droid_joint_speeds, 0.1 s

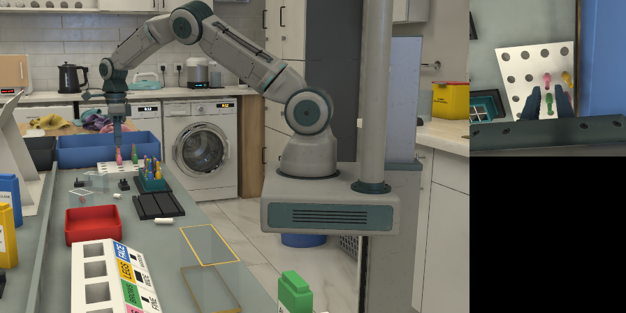R joints 8 49 -24 71 19 63 -57, 648 -232 99, 0 -1 -100, 40 -92 1, 22. Torso joints 537. Base. Camera 110 1258 381, 11 -97 -21, -99 -11 -1

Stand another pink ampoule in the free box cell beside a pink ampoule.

[0.00, 0.03, 0.02, 0.07, 0.01, -0.11, -0.01, 0.80, 0.000, 0.000, 0.000, 0.00]
